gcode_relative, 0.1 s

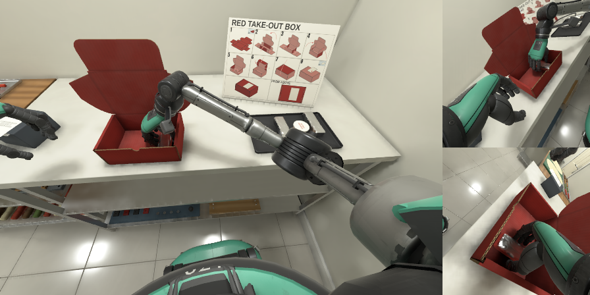R 495 107 24, 10 -13 -99, 11 99 -12, 49, tips 14 14 124, 21 78 125, 4 78 126, -12 79 122, -28 78 110. L 417 349 152, -3 -23 -97, -83 55 -11, 41, tips 14 -19 125, 21 -75 126, 4 -75 125, -12 -75 122, -28 -76 109. Base. Head -11 46. Camera 131 -15 430, 59 -13 -79, -18 -98 2

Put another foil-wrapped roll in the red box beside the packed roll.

T1 G91 G1 X0.0 Y0.0 Z0.0 A0.0 B0.0 C0.0 S49.6
T2 G91 G1 X0.0 Y0.0 Z0.0 A0.0 B0.0 C0.0 S40.6
